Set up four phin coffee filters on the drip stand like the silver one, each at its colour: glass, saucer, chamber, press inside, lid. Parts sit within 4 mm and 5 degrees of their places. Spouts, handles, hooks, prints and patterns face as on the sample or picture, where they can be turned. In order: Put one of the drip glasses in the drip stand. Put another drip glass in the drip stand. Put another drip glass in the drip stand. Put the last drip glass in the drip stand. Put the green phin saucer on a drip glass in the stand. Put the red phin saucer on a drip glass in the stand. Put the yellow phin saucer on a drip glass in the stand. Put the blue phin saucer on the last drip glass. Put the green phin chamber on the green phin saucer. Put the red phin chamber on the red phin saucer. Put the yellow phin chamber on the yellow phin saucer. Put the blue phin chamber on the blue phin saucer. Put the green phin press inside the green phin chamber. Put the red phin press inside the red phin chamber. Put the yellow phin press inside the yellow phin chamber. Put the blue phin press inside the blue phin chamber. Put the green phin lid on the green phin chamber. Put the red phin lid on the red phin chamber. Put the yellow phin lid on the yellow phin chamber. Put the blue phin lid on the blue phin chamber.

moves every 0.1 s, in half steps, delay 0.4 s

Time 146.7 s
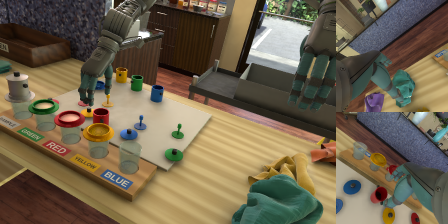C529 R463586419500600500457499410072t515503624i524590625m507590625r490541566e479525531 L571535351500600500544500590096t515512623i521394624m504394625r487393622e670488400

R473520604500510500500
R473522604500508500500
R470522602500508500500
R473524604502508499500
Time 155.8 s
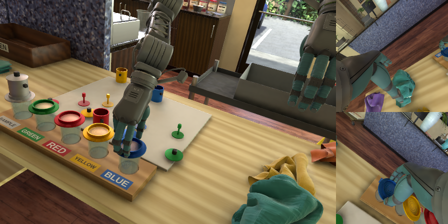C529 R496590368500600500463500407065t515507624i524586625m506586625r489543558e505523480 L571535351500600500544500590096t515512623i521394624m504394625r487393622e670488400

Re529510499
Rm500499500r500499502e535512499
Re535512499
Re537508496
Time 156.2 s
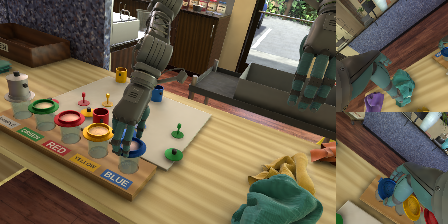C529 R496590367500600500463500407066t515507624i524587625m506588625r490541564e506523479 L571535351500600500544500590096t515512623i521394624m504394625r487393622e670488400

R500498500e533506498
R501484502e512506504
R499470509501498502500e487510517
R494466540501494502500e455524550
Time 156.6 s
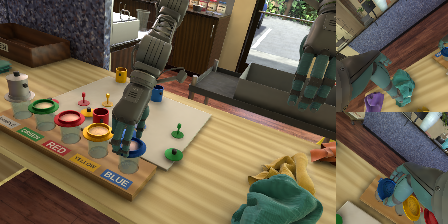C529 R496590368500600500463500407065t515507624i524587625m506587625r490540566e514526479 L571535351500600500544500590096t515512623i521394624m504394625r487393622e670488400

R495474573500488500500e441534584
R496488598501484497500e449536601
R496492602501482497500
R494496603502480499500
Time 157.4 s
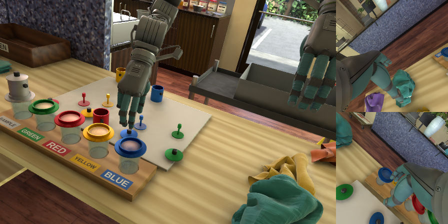C529 R494582392499600500477500403065t515507624i524587625m506587625r490540566e502535506 L571535351500600500544500590096t515512623i521394624m504394625r487393622e670488400

R491506602502478499500
R491506602501478497500
R492506604502478499500
R489506602500476500500
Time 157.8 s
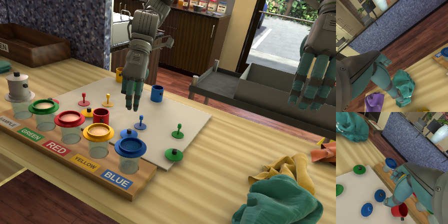C529 R492583414499600500492500400065t515507624i524587625m506587625r490540566e494534529 L571535351500600500544500590096t515512623i521394624m504394625r487393622e670488400

R491508602499476498500
R491510602501478497500
R491510602502480499500
R491512602500480500500
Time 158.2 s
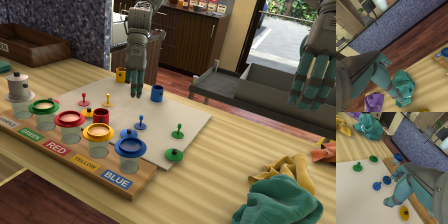C529 R490584437499600500510500400065t515507624i524587625m506587625r490540566e486525550 L571535351500600500544500590096t515512623i521394624m504394625r487393622e670488400

R491512602500478500500e459404554
R491512602502480499500e456398538
R491514600502482499500e452390520
R493514587502484499500e454400500
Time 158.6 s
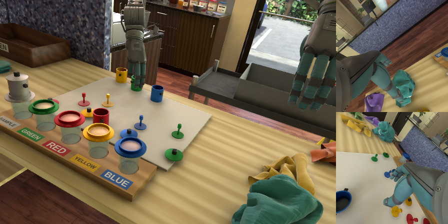C529 R489586459500600499526500403065t515507624i524587625m506587625r490540566e477508566 L571535351500600500544500590096t515512623i521394624m504394625r487393622e670488400

R494512571500486500500e456412483
R495512563499488498500e450414457
R494514559502490499500e465438465
R492518553503492501500
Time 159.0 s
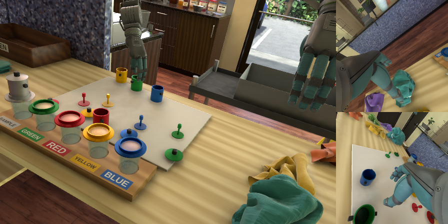C529 R487589480500600500539500408065t515507624i524587625m506587625r490540566e467485571 L571535352500600500544500590096t515512623i521394624m504394625r487393622e670488400

R500520544500494500500
R501518527
R500512506e509514510
R499506496e498506494
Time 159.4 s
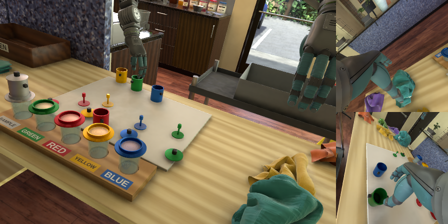C529 R485592492500600500546500411065t515507624i524587625m506587625r490540566e461474567 L570535351500600500544500590096t515512623i521394624m504394625r487393622e670488400

Re497498497
R501500502
hold
hold
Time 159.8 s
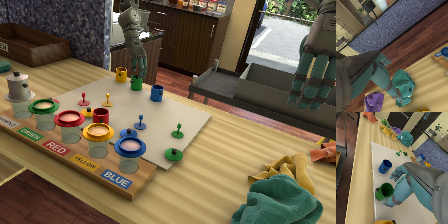C529 R485594495499600500547500412065t515507624i524587625m506587625r490540566e465478572 L571535351500600500544500590096t515512623i521394624m504394625r487393622e670488400

R501508504
R502516506
R501524504
R502530499
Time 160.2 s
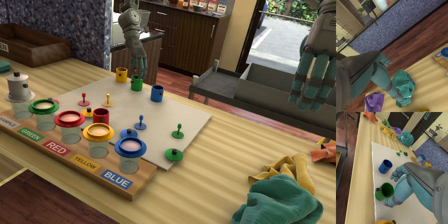C529 R485594495499600500547500412065t515507624i524587625m506587625r490540566e465477572 L571535351500600500544500590096t515512623i521394624m504394625r487393622e670488400

R502526499
R502518499
hold
hold
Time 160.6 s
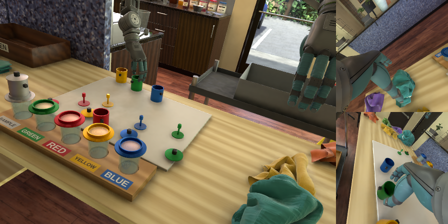C529 R486599496500600500547500412065t515507624i524587625m506587625r490540566e468483574 L571535351500600500544500590096t515512623i521394624m504394625r487393622e670488400

hold
Rt500505500i500495500m500495500
hold
Rt500505500i500495500m500495500
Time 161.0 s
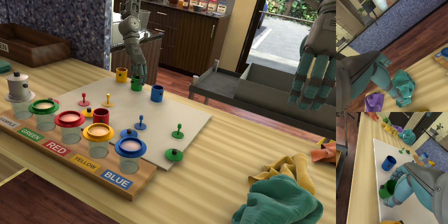C529 R486602496500600500547500412065t515507624i524587625m506587625r490540566e470486575 L571535351500600500544500590096t515512623i521394624m504394625r487393622e670488400

Rt500504500i500495500m500495500
Rt500504500i500495500m500495500
Rt500504500i500495500m500495500
Rt500504500i500495500m500495500
Rt500504500i500495500m500495500
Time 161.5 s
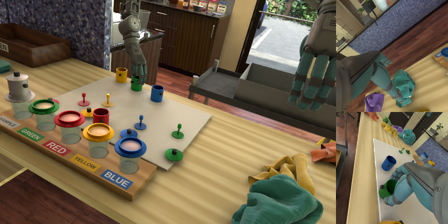C529 R486602496499600500547500412055t515512624i524581625m506582625r490540566e470486575 L571535351500600500544500590096t515512623i521394624m504394625r487393622e670488400

Rt500502500i500499500m500499500
Rt501508499i500498499m500498499r500500499
Rt501514498i499495499m500496499r500500497
Rt501515498i499493499m500494499
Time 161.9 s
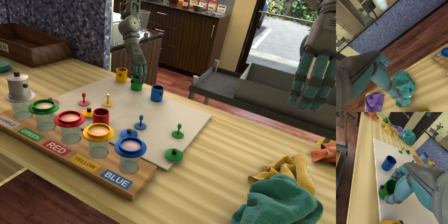C529 R486602496499600500547500412046t515515625i524575626m506576625r490540566e470486575 L571535351500600500544500590096t515512623i521394624m504394625r487393622e670488400

R498492501t501515498i499492499m500492498r500500497
R498476501i499491499r500500497
R491466484500504500500e469460475
R476464458500514500500r500500497e455456454
R462466437500520500500e457466445
